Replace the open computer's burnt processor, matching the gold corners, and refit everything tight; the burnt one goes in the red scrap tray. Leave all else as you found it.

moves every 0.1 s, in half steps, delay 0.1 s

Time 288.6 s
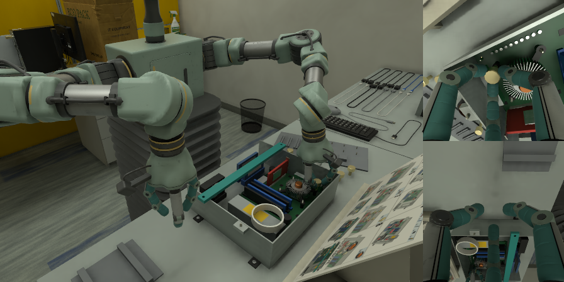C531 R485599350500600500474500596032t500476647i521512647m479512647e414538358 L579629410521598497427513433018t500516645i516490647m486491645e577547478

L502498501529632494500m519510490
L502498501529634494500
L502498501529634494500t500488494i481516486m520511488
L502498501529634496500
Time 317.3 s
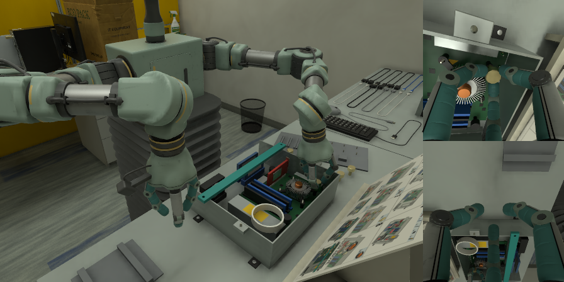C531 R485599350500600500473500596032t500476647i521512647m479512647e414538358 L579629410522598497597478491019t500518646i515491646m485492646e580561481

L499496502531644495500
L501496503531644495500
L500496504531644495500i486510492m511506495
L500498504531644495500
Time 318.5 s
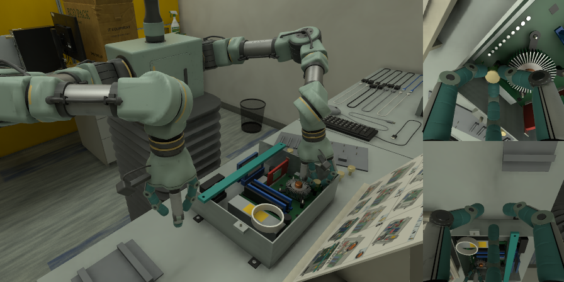C531 R484599350500600500474500596032t500476647i521512647m479512647e414538358 L579629410521598496410518460018t500516645i515490647m484491646e577546478

L501500503532644493500i482515487m521509488
L501500503532644493500i482516487
L502498501532644493500
L502498501532644493500
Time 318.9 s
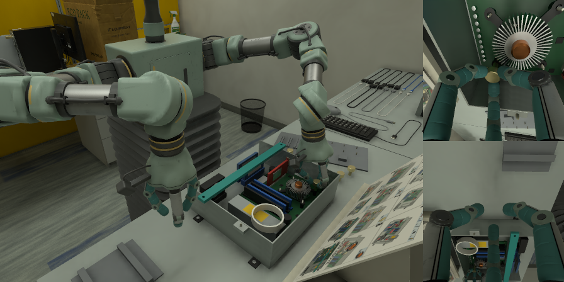C531 R484599350500600500474500596032t500476647i521512647m479512647e414538358 L579629410521598496413521545018t500515645i514490646m484491647e575543477

L502500501532644493500t500488495m522508487
L502500501527620495500
L500502500517574497500
L499502502t500485493i482512489m518507490
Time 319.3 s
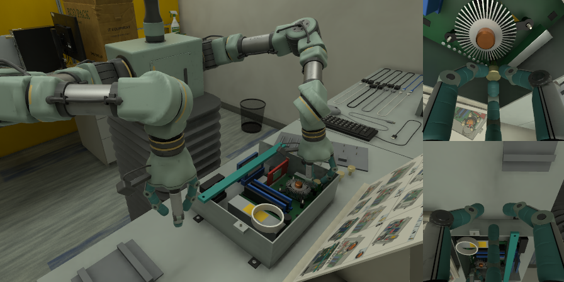C531 R484599350500600500473500596032t500476647i521512647m479512647e414538358 L579629410521598496471510595017t500517646i515493645m487492645e574540476

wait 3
L501498503
hold
hold
Lt500484492m516508491
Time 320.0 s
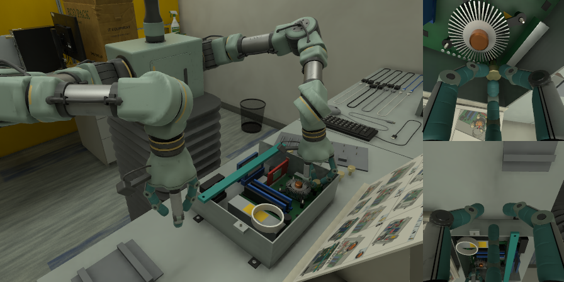C531 R484599350500600500474500596032t500476647i521512647m479512647e414538358 L579628410521598497479508597017t500518646i515493645m487492645e573539475

L499498502500500500500
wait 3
Lt500488495i487508493m511506495
Lt500497499i496502499m503502499
Lt500501500i501500500m499500500
L500498504t500502500i502499500m498499500
Lt500502499i502499499m498498499
Li502499500
hold
hold
L499498502497490501500t500501500i500499500m499499501
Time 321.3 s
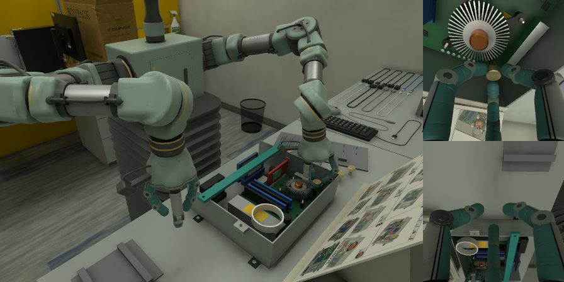C531 R485599350500600500474500596032t500476647i521512647m479512647e414538358 L579628410521598497479508597024t500521646i518492646m484490645e573539475

L499496502488452501500i501498500m498499501
L499494502479410503500i501498501m497499502
L499490502474380503500i501498501
L500490504471370504500
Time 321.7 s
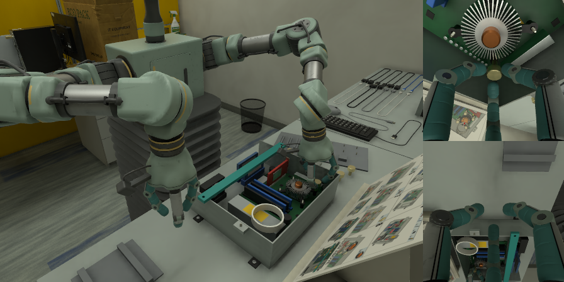C531 R484599350500600500474500596032t500476647i521512647m479512647e414538358 L579628410522598497449514585027t500522646i519490646m482489646e574540476

L500492504471366504500
L500496504470366503500
L498498504469366505500
L499498502469366505500m499500500
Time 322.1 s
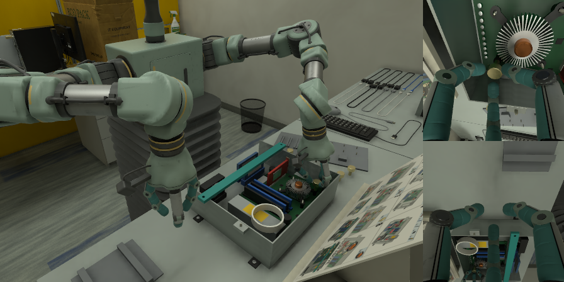C531 R484599350500600500474500596032t500476647i521512647m479512647e414538358 L579627410522598497404522520027t500522646i519489647m482489647e575541477

L501498503469366505500
L502498501471366504500i501497501
L501498503471366504500i502497501
L501498503471366504500i502497501
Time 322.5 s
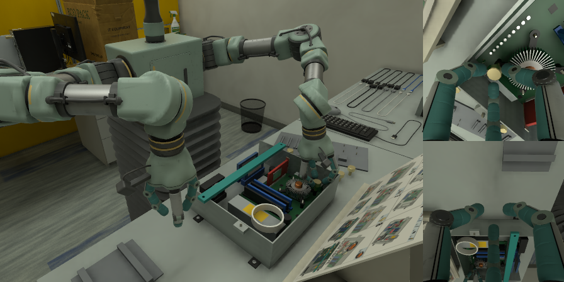C531 R484599350500600500474500596032t500476647i521512647m479512647e414538358 L579627410522598497420516442027t500522646i518489647m481489647e576544478

L498496504470366503500i501499500
L498498504470366503500
L498498504469368505500i500501500
L500498504469368505500
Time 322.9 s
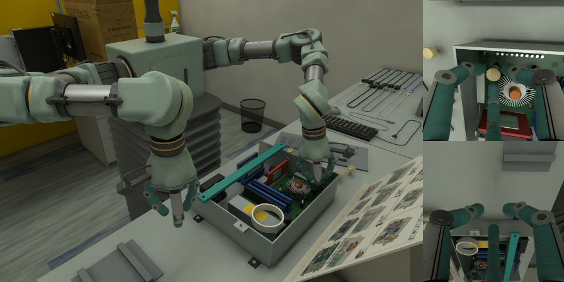C531 R485599350500600500474500596032t500476647i521512647m479512647e414538358 L579627410522598497486500401028t500522646i519488647m481489647e577547479

L501498503471366506500
L501498503471366504500
L501500503471366504500
L498504504471366504500
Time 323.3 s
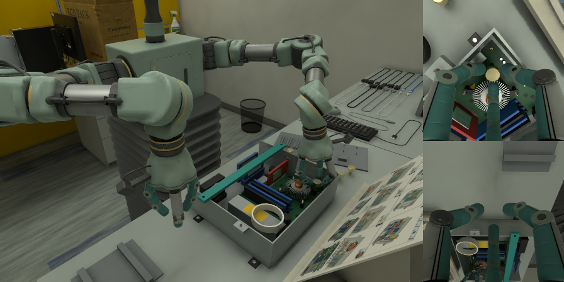C531 R485599350500600500474500596032t500476647i521512647m479512647e414538358 L579627410521598497561484422028t500522646i519489647m481489647e578552480

L498508504470366503500
L498510504471376504500
L501506503481416502500
L501502503490458502500
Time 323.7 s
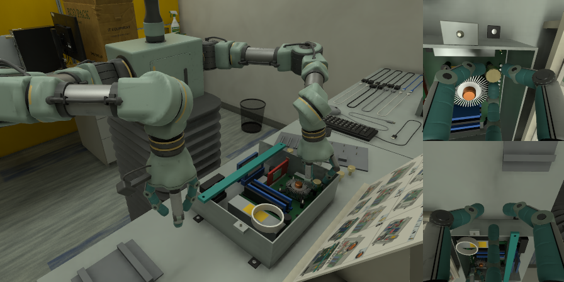C531 R485599350500600500474500596032t500476647i521512647m479512647e414538358 L579629410522598497597478489028t500522646i519489647m481489647e579557480

hold
hold
hold
Lt500496501i495503500m504502500
hold
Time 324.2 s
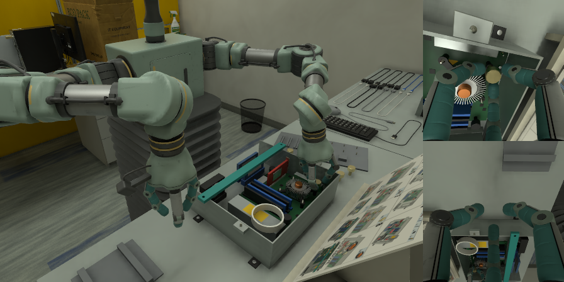C531 R485599350500600500474500596032t500476647i521512647m479512647e414538358 L579629410521598497598479501028t500522646i519489647m481489647e580559481

Lt500496500i495503500m504502500
Lt500499500i499500500m505503500
Lt500495498i493504497m505503498
L499498502t500489495i486508492m513507493
Lt500487494i483510490m514508491
hold
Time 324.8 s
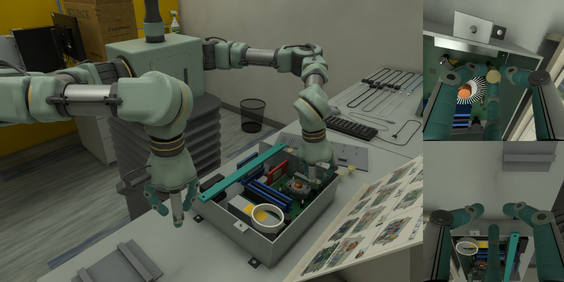C531 R485599350500600500474500596032t500476647i521512647m479512647e414538358 L579629410521598497598479500019t500518647i516491647m485491647e580559481

L499496502501508498500
L499496502510544498500i485509492
L499496502517582497500
L499496502524608496500
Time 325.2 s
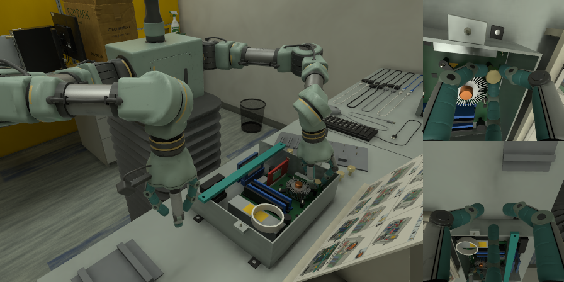C531 R485599350500600500474500596032t500476647i521512647m479512647e414538358 L579629410522598497597478493019t500518647i515491647m485492646e579558480

L499496502526618497500
L499496502526620497500
L499496502526620497500
L498496504527622495500
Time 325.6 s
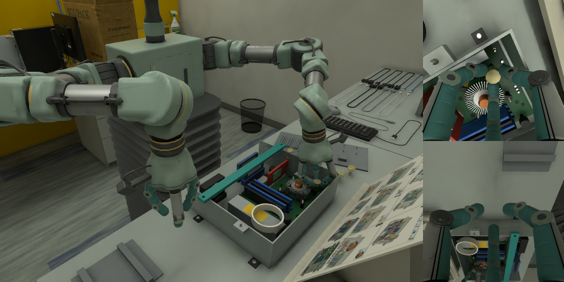C531 R485599350500600500474500596032t500476647i521512647m479512647e414538358 L579629410521598497564484425019t500517646i516491647m485491646e579554480

L498496504527622495500i484510490
L498496504527622495500
L499498502527622495500
L501496503527622495500i486513491m515504494
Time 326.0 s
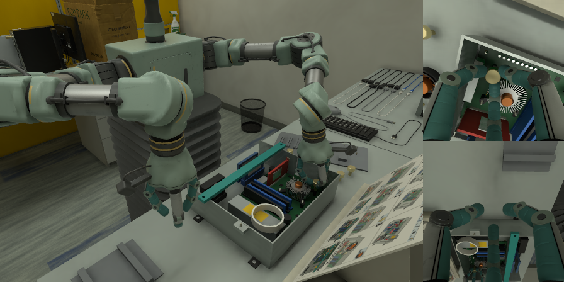C531 R485599350500600500474500596032t500476647i521512647m479512647e414538358 L579629410521598497497497400019t500517646i514489647m484494645e578550479

L501496503527616495500i486515490m517503493
L500496504522602495500t500488494i484517488m519503491
L500496504517582497500t500486494i483518487m522504490
L500496504512558497500t500486494i482519486m523504489
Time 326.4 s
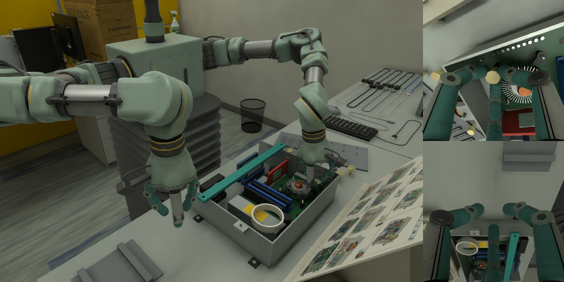C531 R484599350500600500474500596032t500476647i521512647m479512647e414538358 L579629410521598497437511423018t500516646i514489647m484494646e577547478

L501496503510538498500t500489495i484517488m520503491
L501496503505526498500t500490496i486516489m518502492
L501498503505522498500t500489495i483517487m520503491
L501498503505522498500t500487494i481518486m522505489
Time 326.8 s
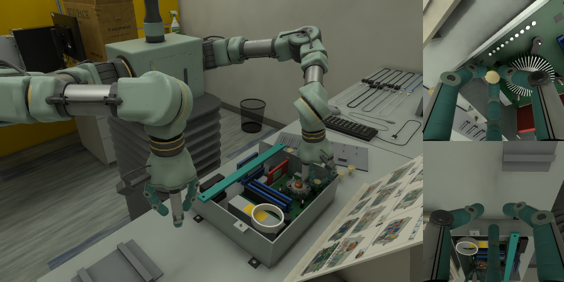C531 R484599350500600500474500596032t500476647i521512647m479512647e414538358 L579629410521598497420515441018t500516646i515490647m485492646e576546478

L501498503506526496500i480519484m522506488
L501496503508538497500i480519485
L501496503511550496500i481519485m522505488
L502496501510546498500
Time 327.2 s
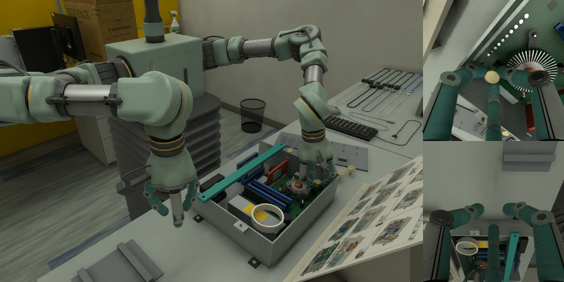C531 R484599350500600500474500596032t500476647i521512647m479512647e414538358 L579629410521598497413517454018t500516645i515490647m485492646e576545477

L502496501508536497500
L502498501505526498500
L502498501505524498500
L499498502500498500500
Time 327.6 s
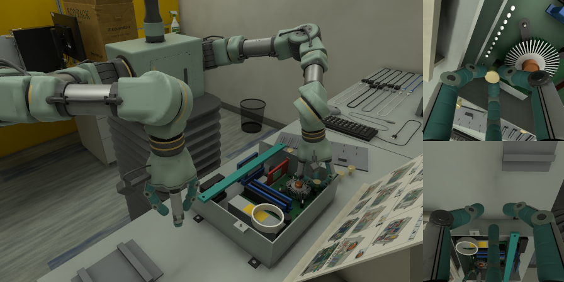C531 R484598350500600500473500596032t500476647i521512647m479512647e414538358 L579629410521598496404520478018t500516645i515490647m485492646e576544477

Li481520485m523504488
hold
hold
hold
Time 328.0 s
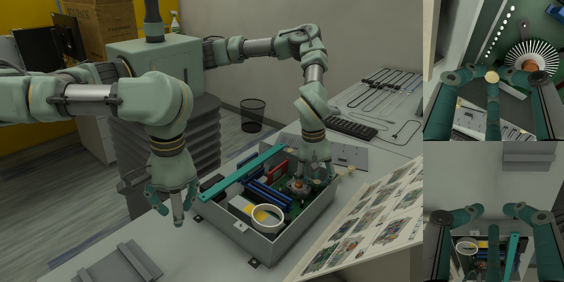C531 R485599350500600500473500596032t500476647i521512647m479512647e414538358 L579629410520598496405519476018t500515645i516490647m486491646e576544477

Lt500490496i483514488m517507491
Lt500496498i494506496m507502497
Lt500501500i501500500m499500500
Lt500502500i502499500m499499500
Lt500503500i503499500m498498500
Lt500503500
Lm499499499
Lt500501500i504499499
L501496503i505499500
L501478503i505499500
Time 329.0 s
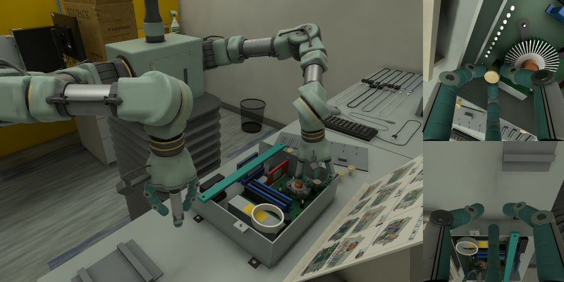C531 R484599350500600500474500596032t500476647i521512647m479512647e414538358 L578629410521598496405520476024t500520645i516489648m483489646e576544477

L502454501499496502500i505499500
L509426504494476504500i505499500
L517414515490450506500
L527430526485412508500t500501501i500500499m499500501
